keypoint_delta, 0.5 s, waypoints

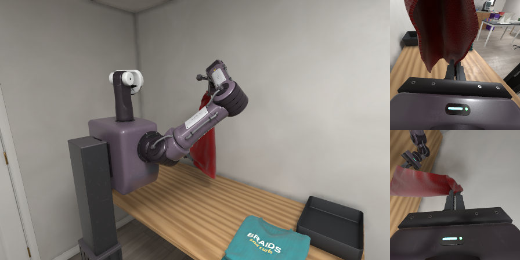R 83 75 1179, -16 49 86, 4 -86 50, 3. L -17 510 1262, 54 24 -81, -83 3 -55, 3. Base. Camera 779, 0 24 97, 100 0 0

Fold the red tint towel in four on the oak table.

R512519476509492506510500501 L456440524516555536506552534 B500500500
